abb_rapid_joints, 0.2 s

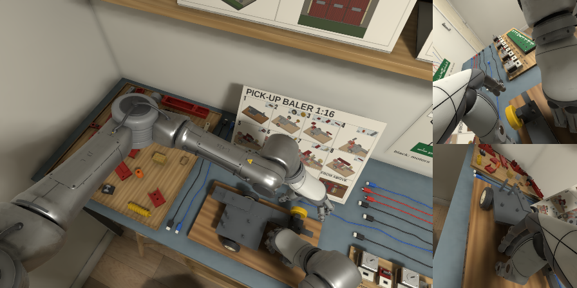R joints 33 45 -56 124 53 -60 -1, 488 -79 36, 0 0 -100, 28 96 0, 19, tips 16 33 133, 24 66 134, 6 69 134, -11 71 131. L joints 71 34 -78 99 74 -45 8, 612 -65 120, -4 -1 -100, -29 96 1, 104, tips 9 9 133, 26 -112 135, 7 -112 136, -11 -43 71. Torso joints 806. Base. Camera 274 -42 852, 42 35 -84, 61 -79 -2
T_ROB_R: MoveAbsJ [32.5,45.3,-55.6,124.0,52.8,-60.3,-1.4], vmax, fine, tool0;
T_ROB_R: g_MoveTo 18.5;
T_ROB_R: Set_thumb [15.7,32.8,132.8];
T_ROB_R: Set_index [24.1,66.0,134.0];
T_ROB_R: Set_middle [6.2,69.0,134.1];
T_ROB_R: Set_ring [-11.2,71.5,131.4];
T_ROB_L: MoveAbsJ [71.4,34.3,-78.0,99.3,74.3,-45.2,7.9], vmax, fine, tool0;
T_ROB_L: g_MoveTo 103.7;
T_ROB_L: Set_thumb [9.0,8.7,133.2];
T_ROB_L: Set_index [25.5,-112.2,135.0];
T_ROB_L: Set_middle [6.8,-111.7,135.6];
T_ROB_L: Set_ring [-10.6,-43.4,71.0];
Set_torso [805.8];
Set_base [0.0,0.0,0.0];

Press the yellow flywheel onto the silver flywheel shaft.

T_ROB_R: MoveAbsJ [31.3,44.9,-56.2,122.8,52.0,-58.8,-2.5], vmax, fine, tool0;
T_ROB_R: g_MoveTo 23.8;
T_ROB_R: Set_thumb [14.8,29.8,133.8];
T_ROB_R: Set_index [25.1,72.0,135.0];
T_ROB_R: Set_middle [6.2,73.0,135.2];
T_ROB_R: Set_ring [-11.2,74.5,131.4];
T_ROB_L: MoveAbsJ [72.9,37.7,-76.9,101.7,82.7,-46.8,-2.1], vmax, fine, tool0;
T_ROB_L: g_MoveTo 87.2;
T_ROB_L: Set_thumb [11.0,-1.3,134.1];
T_ROB_L: Set_index [25.5,-102.2,135.9];
T_ROB_L: Set_middle [6.8,-101.7,135.6];
T_ROB_L: Set_ring [-10.6,-43.5,71.1];
Set_torso [804.3];
